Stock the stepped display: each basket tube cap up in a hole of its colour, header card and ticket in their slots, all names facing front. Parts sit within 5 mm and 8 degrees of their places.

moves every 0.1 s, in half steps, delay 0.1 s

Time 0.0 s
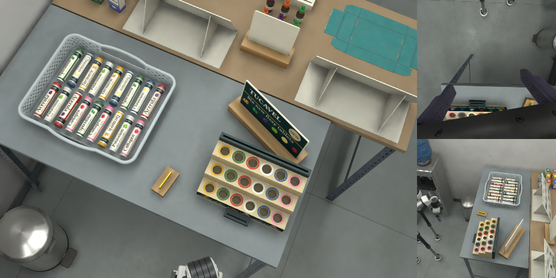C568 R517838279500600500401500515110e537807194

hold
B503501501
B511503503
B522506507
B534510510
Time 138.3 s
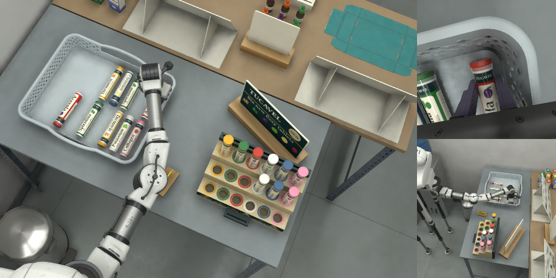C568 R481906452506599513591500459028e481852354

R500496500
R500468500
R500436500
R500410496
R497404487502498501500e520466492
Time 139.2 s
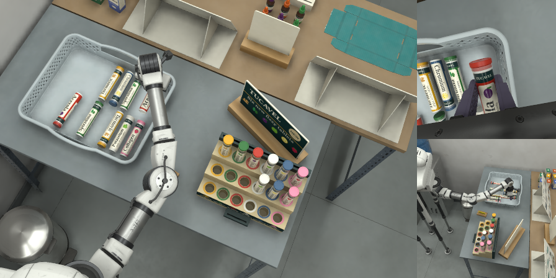C568 R480877447503598519592505462028e489843350

R499414430518488509500
R504420424520486510500
R513426419522484511500
R521432417523484511500
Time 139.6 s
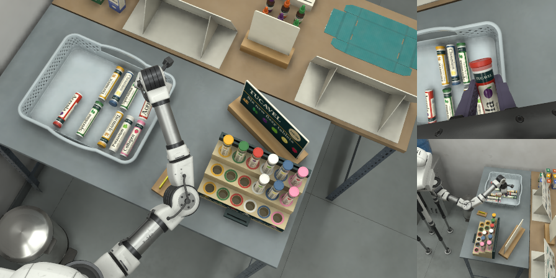C568 R480860433495594533595515471028e505844338

R533440414524486510500e563534417
R542448414525488508500e555540416
R553454415523490507500e548542412
R560462418522492504500
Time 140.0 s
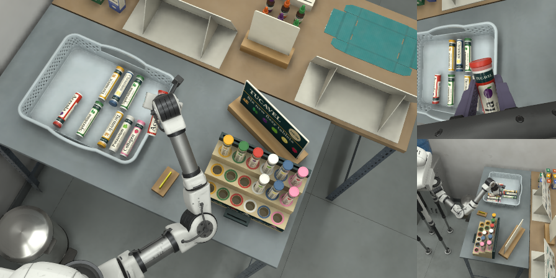C568 R487848415487587548596524483028e518849321

R568470420523496503500
R574476423522498500500
R582480424521500497500
R584484428522504495500
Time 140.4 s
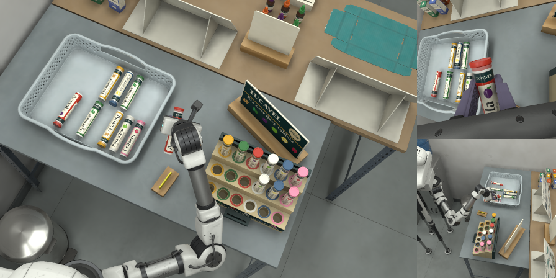C568 R501841399485578561596526490028e525858302

R588490430521508493500
R592494431521512490500
R593496432522514486500e496552422
R593500432521518484500
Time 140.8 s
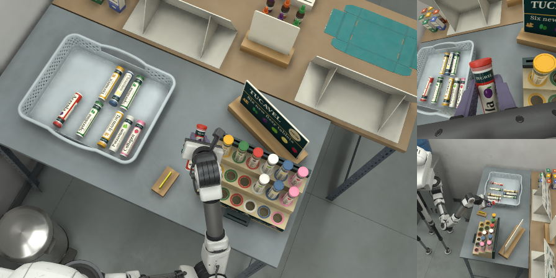C568 R519840384494568573597522488028e527867284

R593504434522520482500
R593506434521524479500
R586514438520526478500
R580520441518526478500
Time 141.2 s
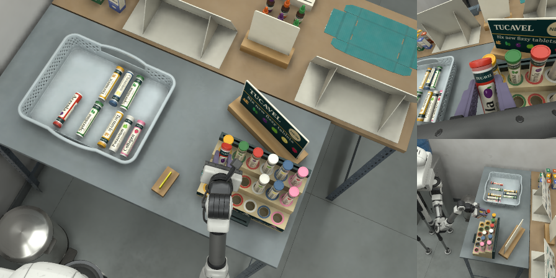C568 R538841370514555582596511476028e523878269

R573536447518526478500
R564552451518524478500
R548560461513520482500
R534554472509516487500
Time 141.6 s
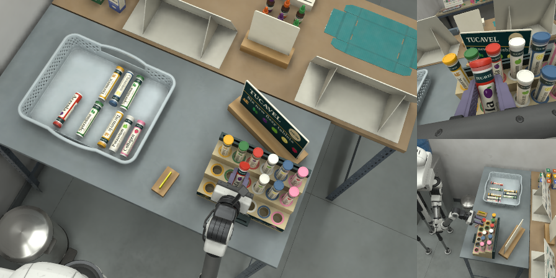C568 R552849359536541584592500460028e513894259

R518534486
hold
hold
hold
hold
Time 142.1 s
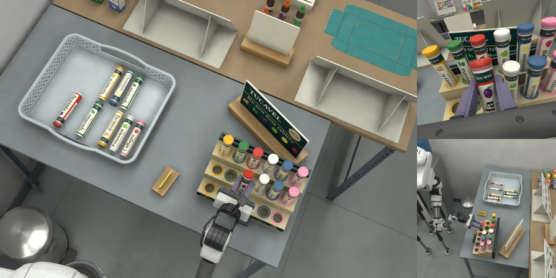C568 R556855357542537582589497455028e505903257

hold
R501498498
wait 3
R502498505510502494500
R505496513519504489500
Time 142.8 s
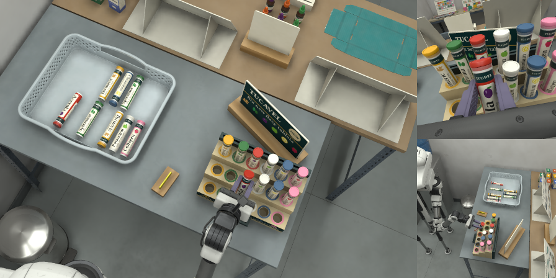C568 R556855357542538582589498455028e505903257

R506498519527506486500
R508496520531506486500
R508494520532504485500
R510496521530504484500
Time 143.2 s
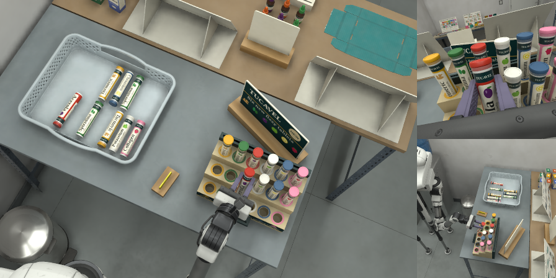C568 R557854360548520586588498452028e497911260

R513508529521504488500
R514522536512504495500
R513520533
R511512523
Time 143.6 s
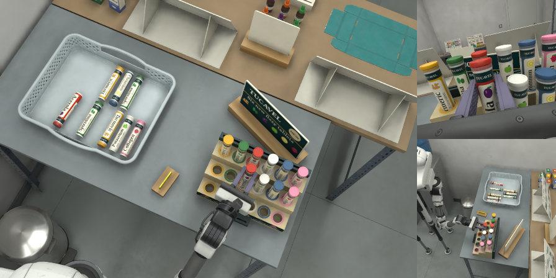C568 R560856366551503586586498449028e489918265

R508504515
R505504512
R503502508
R501502503503498499500
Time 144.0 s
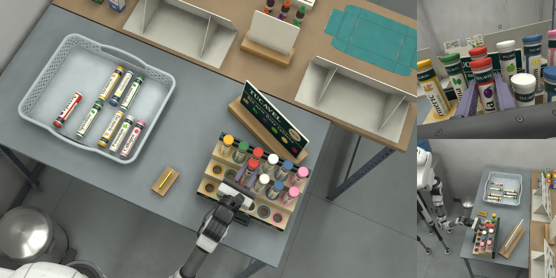C568 R562858370551502586586498449028e490917267

R497504492508498497500
R493508483514500494500
R490512479517500493500
R491518482517500493500
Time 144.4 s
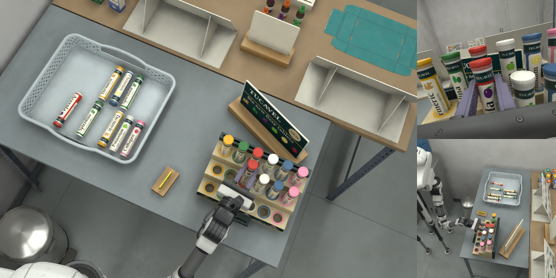C568 R561859368551497586586499449028e486920267

R496526489511500496500
R500530496
R501524498500500500500
R500516500
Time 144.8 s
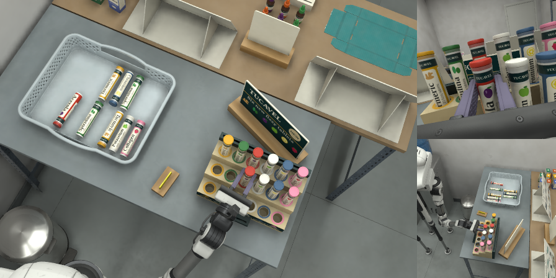C568 R560864366550488586586500449028e476924267

R500508500
hold
hold
hold
